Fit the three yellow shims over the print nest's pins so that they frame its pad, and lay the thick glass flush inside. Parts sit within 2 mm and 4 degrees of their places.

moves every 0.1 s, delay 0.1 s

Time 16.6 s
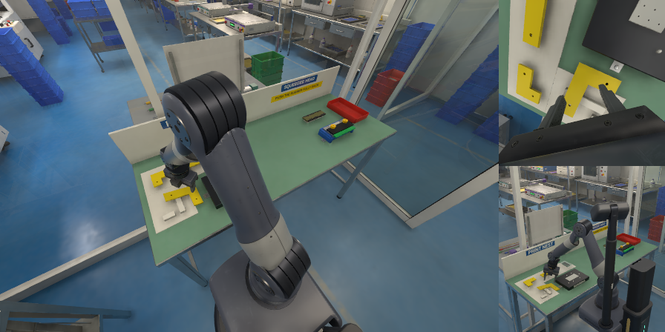C550 R429659354483598514593521468065e482538306

R488500498496533511500
R490500499497524508500
R491501498498515505500
R495500498499507503500
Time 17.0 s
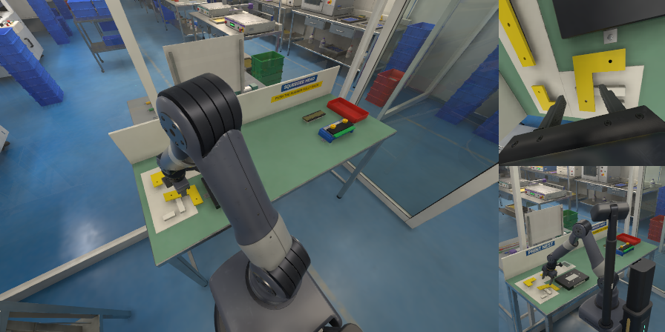C550 R423660353476595520557531423065e480539305

R499499500
hold
R501499500
hold
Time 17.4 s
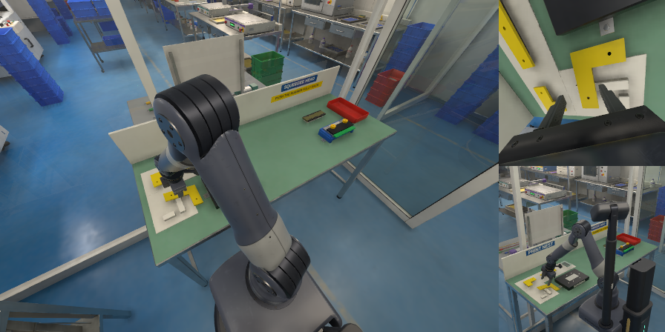C550 R422660353475594521551531420065e480539305

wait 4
R500502500498500500500
R499505501495500500500
R498507502490500499500
R498508501487500498500
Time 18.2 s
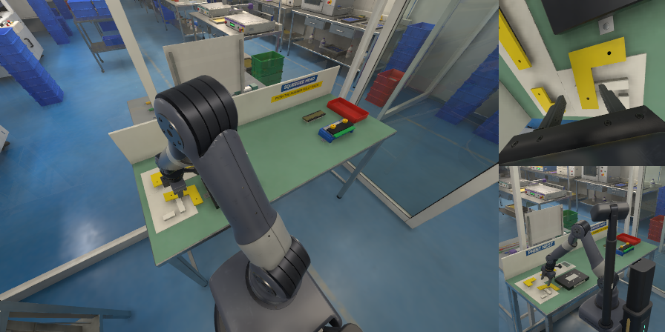C550 R421661353475596516551527418065e479540307

R498508499485499498500
R498508498485499498500
R498508498487500498500
R499508498490500499494
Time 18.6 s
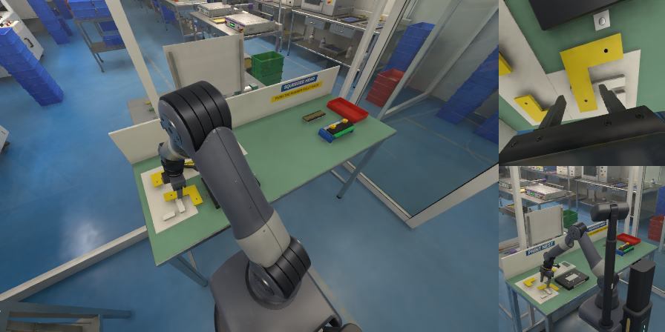C550 R420665353479598494552506415065e476545314

R499508498494500500500
R499509499498500500488
R499507499
R500504499
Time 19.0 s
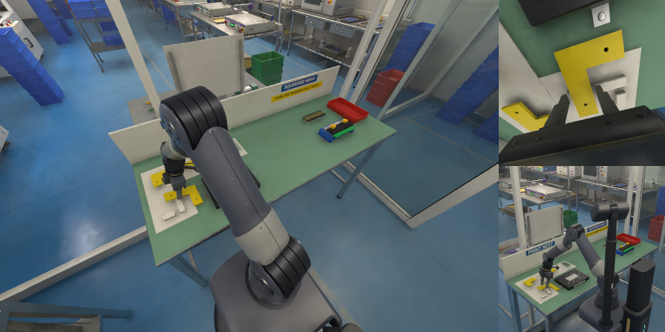C550 R419669352480597487552499415052e473549318

R501501499
R501500499
hold
R501499500500500500479
hold
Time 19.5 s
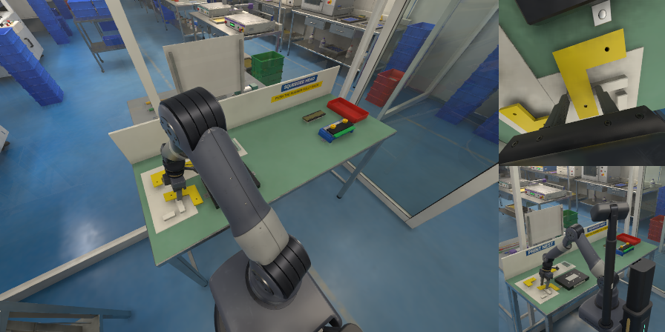C550 R419670352480597487552500415052e473550319

hold
hold
hold
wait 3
R501495499
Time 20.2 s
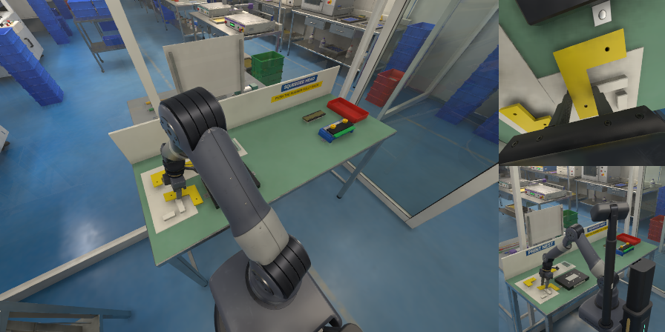C550 R419670352480597487552500415040e473550319

R501488499
R504479500
R508474501501498500500
R518475501503488500500
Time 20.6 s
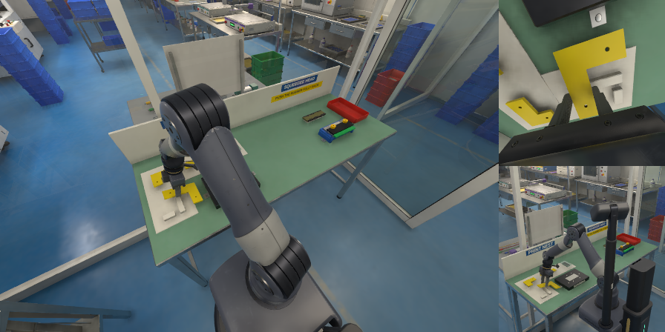C550 R420664352480597487553500415040e475547317

R528481501506477500500
R532489502508469499500
R532496503508465498500
R531500503508463497500
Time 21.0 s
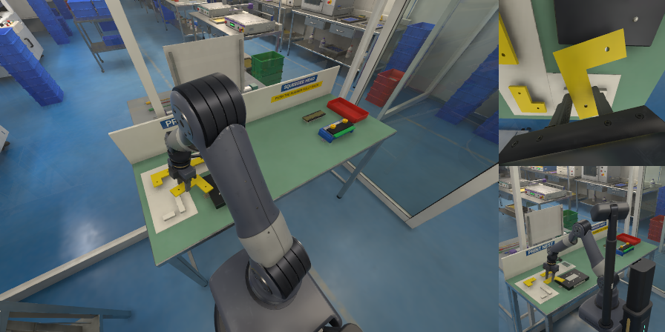C550 R431657353484598490580507440040e482541313

R531500502508463497500
R531499502507464497500
R531499502506464496500
R530500502505464496500
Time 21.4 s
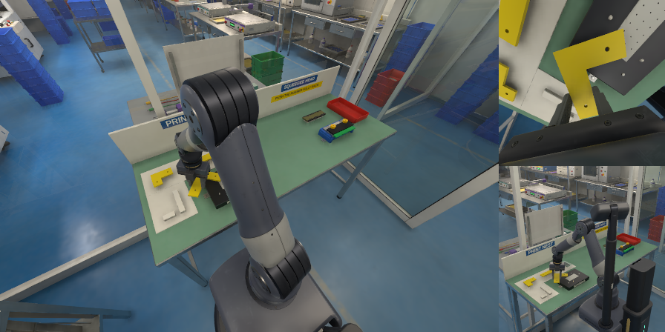C550 R444657354492600495599508493040e487538311

R529500503504465496500
R527501503503469496500
R525503502502474497500
R521507501501483498500
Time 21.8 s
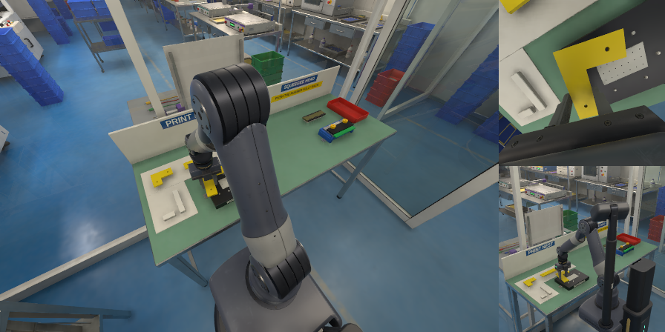C550 R456658356499600498591502542040e491536309

R516511500501493499500
R509512500
R503509500500499500500
R500504500
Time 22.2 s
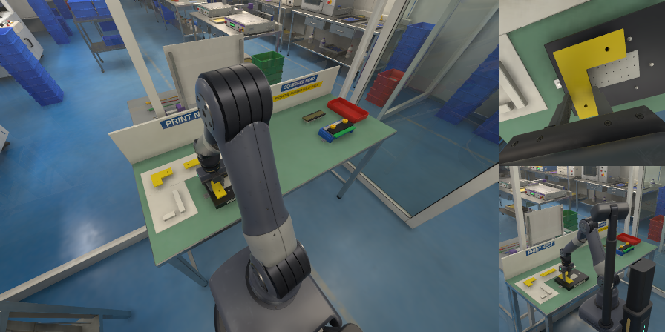C550 R462662356500600499586500552040e492537311

hold
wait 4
R501500500
R500501500
R500502500501501500500
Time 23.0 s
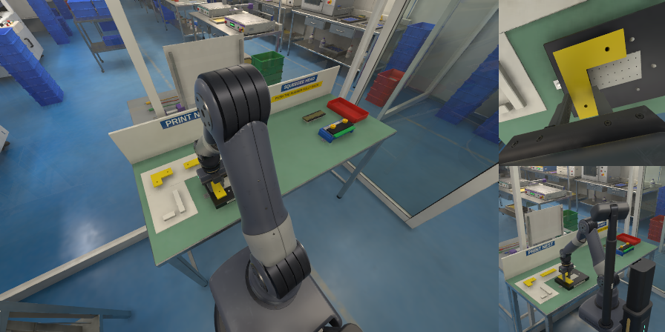C550 R462663356500600499585500552040e492537312

R499503501
R500503501
R500503500500500501500
R500504500
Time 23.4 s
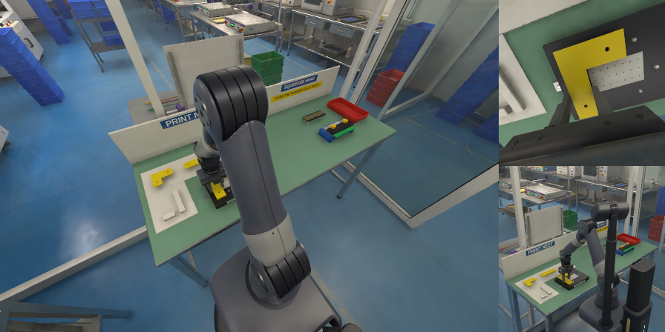C550 R461665357500600500586500551040e491538313

R501504500
R501503500
R500503499
R500502499
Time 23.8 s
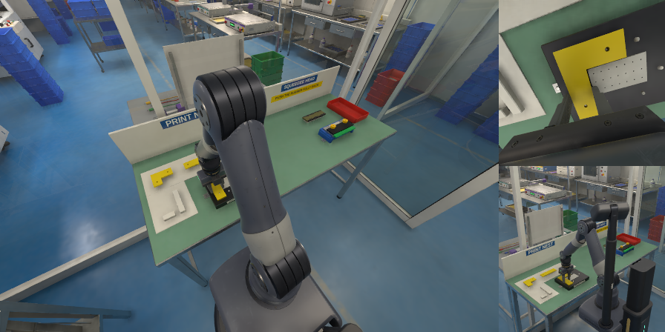C550 R461667357500600500586501551040e490539314

hold
R501500500
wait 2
R501500500500500500512
hold
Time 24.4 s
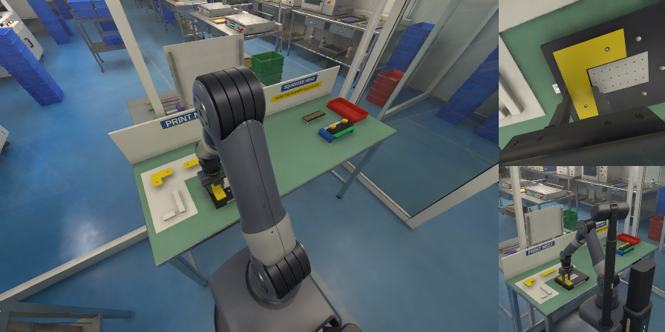C550 R461667357499600499586501551040e490539315

hold
hold
R500496499
R500490499
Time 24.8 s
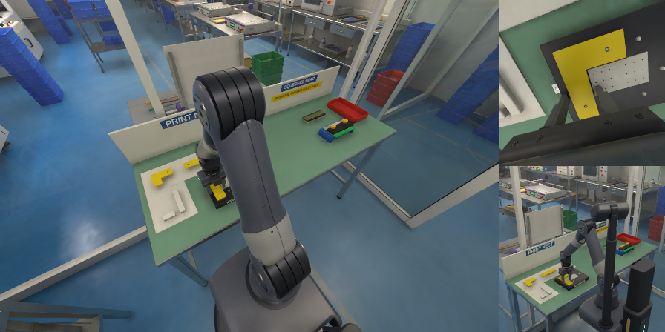C550 R462667357500600499586501551052e490539315

R498483504501497500511
R494477512503490502500
R488478519507481503500
R484485525511473504500
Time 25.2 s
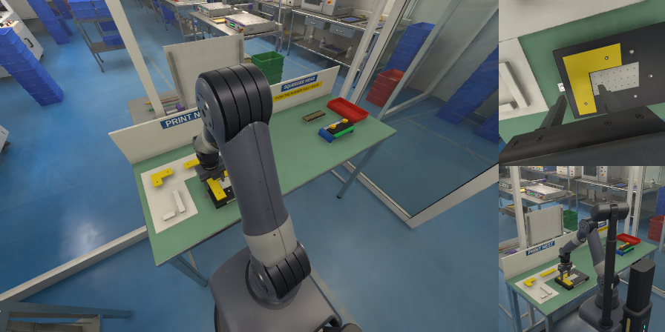C550 R459659360497600503580500560063e492537311

R481491530514468504500
R481495531516466503500
R480498531516466501500
R480499531515465498500
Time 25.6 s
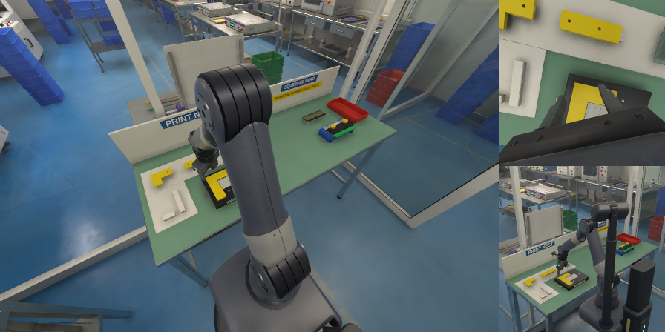C550 R452656371488598518548490587063e492537311

R480500531512465495500
R481501530510466493500
R482503530509466491500
R482504529508467490500
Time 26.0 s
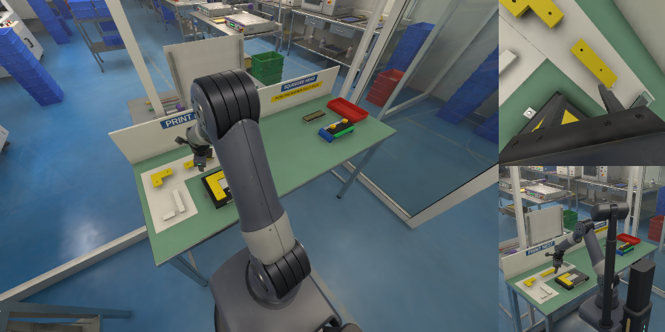C550 R442657387481594528491469595063e488541317

R483506526507472492500
R485507523506479495500
R489506518504488497500
R493504513502495499500
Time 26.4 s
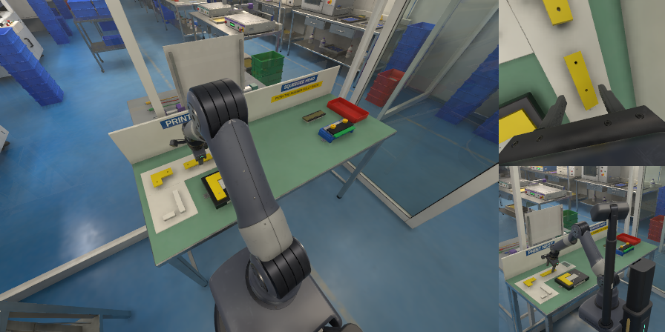C550 R434660397480593530454464581063e483548325

R496502507
R499500502
hold
hold
hold
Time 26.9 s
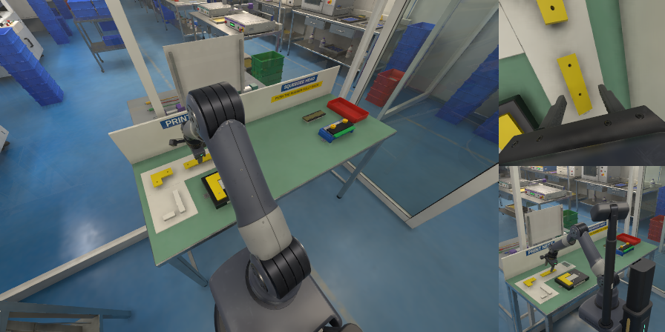C550 R432661400480593530451463579063e481551328

hold
hold
R501499499
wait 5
R500501500498500499500
R499504501495500497500
R498506502491500494500
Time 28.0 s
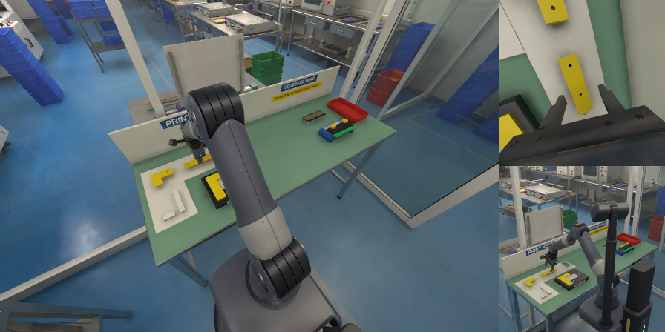C550 R432661400481594528451466580063e481551328

R499507501488500492500
R499507501487500492500
R500507500487500492500
R501506499489500493500
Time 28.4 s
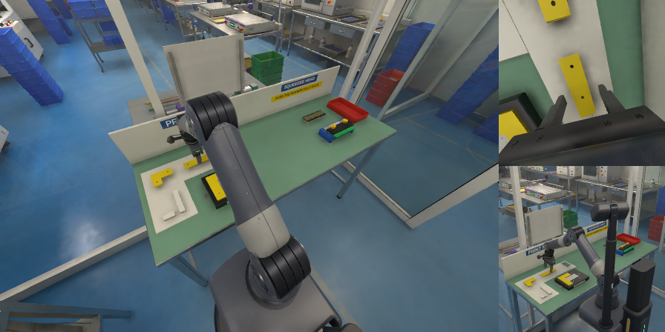C550 R431665401492599511448486584063e477559334

R501507498491500494493
R501508499494500496500
R501510500497500498487
R501508500
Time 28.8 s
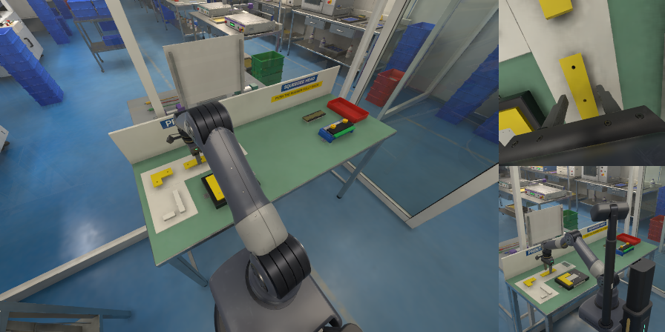C550 R431669400500600499447501585052e474567339

R501505499
hold
hold
R500499500
R500499500500500500479
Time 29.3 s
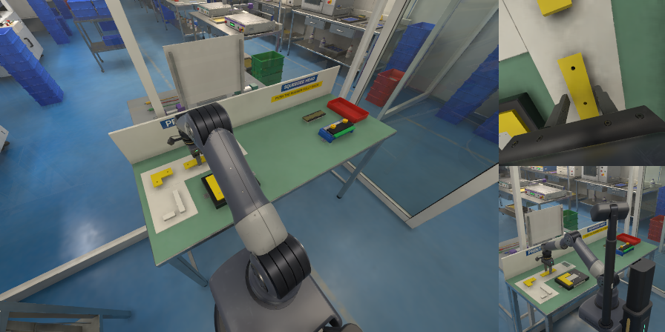C550 R432671400500600499447501585050e473569340

hold
hold
hold
hold
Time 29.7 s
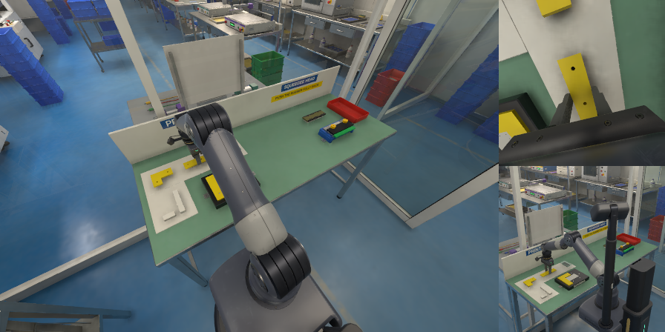C550 R431671400500600498447501585038e473569340

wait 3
R501494499
R502488499
R504480497
R509475493
R521476485
